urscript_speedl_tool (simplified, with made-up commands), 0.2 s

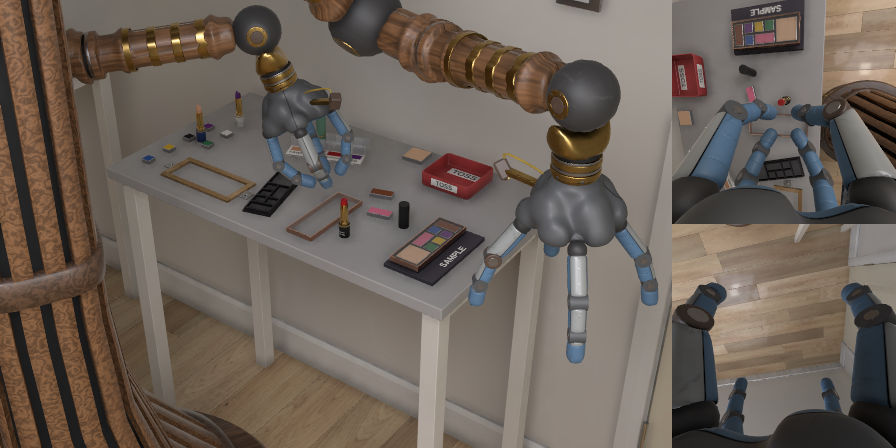R 280 781 1049, 3 100 1, 100 -2 -5, 195, tips 0 -110 179, 109 0 179, 0 109 179, -109 0 179. L -36 887 1561, 37 93 -6, 7 -9 -99, 36, tips 0 28 179, 27 0 179, 0 -28 179, -28 1 178. Camera 1017, -1 54 84, 100 2 0

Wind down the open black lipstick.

right: speedl(in_tool([0.001, -0.001, -0.001, 0.00, 0.00, 0.00]), a=5)
right: rq_move(0)
right: set_thumb([0.000, 0.000, 0.000])
right: set_index([0.000, 0.000, 0.000])
right: set_middle([0.000, 0.000, 0.000])
right: set_ring([0.000, 0.000, 0.000])
left: speedl(in_tool([0.025, 0.010, 0.025, 0.05, -0.14, 0.01]), a=5)
left: rq_move(220)
left: set_thumb([0.000, -0.023, 0.002])
left: set_index([-0.021, 0.000, -0.003])
left: set_middle([0.000, 0.017, 0.003])
left: set_ring([0.020, -0.005, 0.000])
